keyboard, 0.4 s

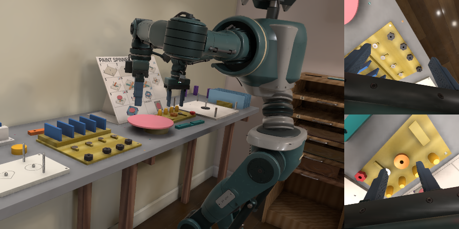R 47 318 1411, 1 100 0, -91 1 -42, 54. L -88 209 963, 0 100 0, 14 0 -99, 110. Base. Camera 389, 3 25 97, 99 -10 0

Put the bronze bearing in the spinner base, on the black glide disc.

R> f33 w1 x13
